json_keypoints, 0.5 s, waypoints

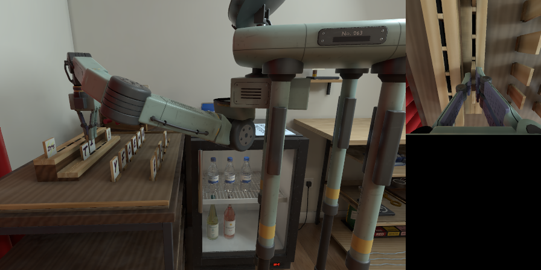R 734 59 987, 0 0 -100, -96 -29 0, 7. Base. Camera 143 730 1200, 24 -94 -26, -97 -25 0
{"arm": {"points": [734.1, 59.0, 1106.9, 747.2, 62.7, 986.9, 721.4, 55.0, 986.8]}, "base": [0.0, 0.0, 0.000]}

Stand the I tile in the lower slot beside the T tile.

{"arm": {"points": [733.9, 58.1, 1089.3, 743.8, 60.8, 969.3, 724.6, 55.0, 969.3]}, "base": [-0.2, -0.1, 0.000]}
